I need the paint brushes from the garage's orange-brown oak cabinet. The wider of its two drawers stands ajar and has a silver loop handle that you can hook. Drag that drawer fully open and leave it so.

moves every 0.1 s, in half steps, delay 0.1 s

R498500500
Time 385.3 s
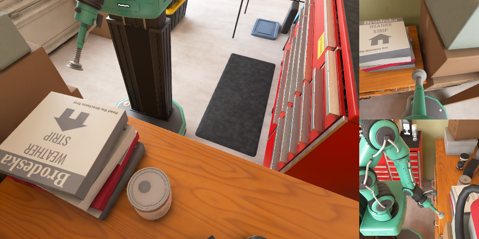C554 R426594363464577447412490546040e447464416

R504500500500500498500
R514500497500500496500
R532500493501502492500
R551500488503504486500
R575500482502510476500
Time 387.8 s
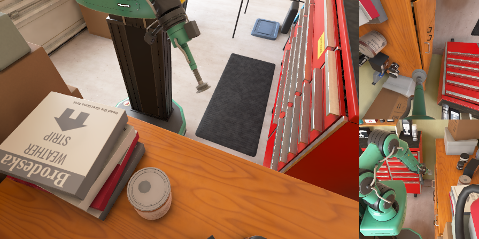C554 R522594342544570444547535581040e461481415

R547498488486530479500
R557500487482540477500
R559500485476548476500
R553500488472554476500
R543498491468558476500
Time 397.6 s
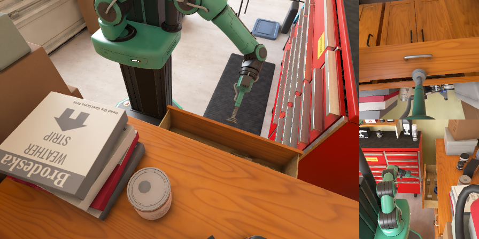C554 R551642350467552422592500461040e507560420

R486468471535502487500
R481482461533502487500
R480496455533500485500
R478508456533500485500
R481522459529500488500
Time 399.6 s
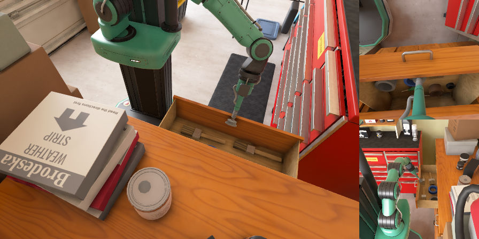C554 R554649357483590460592500460040e501549413

R533502590
R533502588
R531502584
R526502574
R521502563
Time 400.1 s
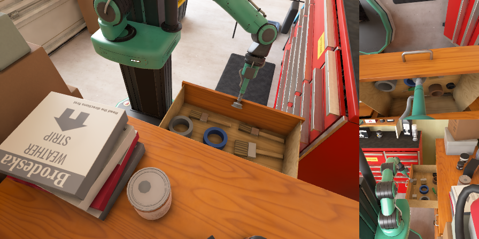C554 R563649377483590460592500460040e506550422

R516500549
R509502535
R506502528
R506502528
R506502528
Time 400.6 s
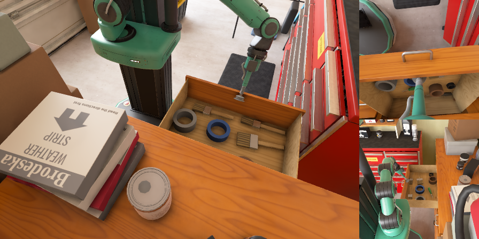C554 R566649383483590461592500460040e507551424

Re505518514
R506502530
hold
R506502526
R499500510
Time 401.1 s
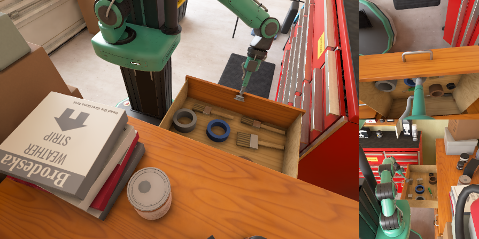C554 R566649383483591461592500460040e506552424

R494496494
R489482489
R491464489
R493444493
R498430498
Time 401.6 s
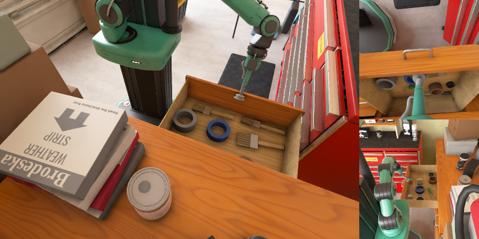C554 R565644382483590460592500460040e504548424

R503424512
R508428525
R513436535
R513444535
R510460527
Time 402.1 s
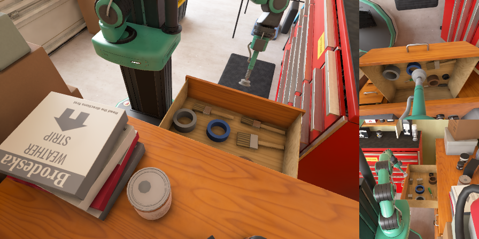C554 R567626387483590460592499460040e502542427

R505476516
R500490506
hold
hold
hold
hold
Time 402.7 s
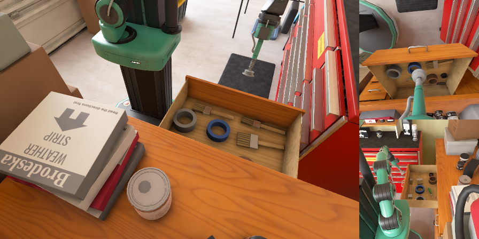C554 R569622390483590460592500460040e502541428

R496498498
R494498498
hold
hold
hold
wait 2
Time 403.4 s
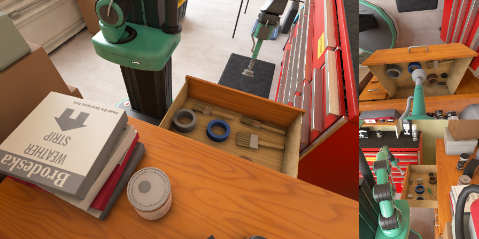C554 R568622390483590460592500460040e502541428

hold
hold
hold
hold
hold
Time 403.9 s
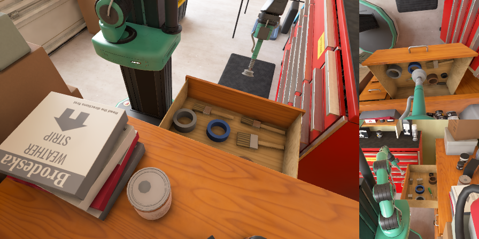C554 R568622390483590460592500460040e502541428

done
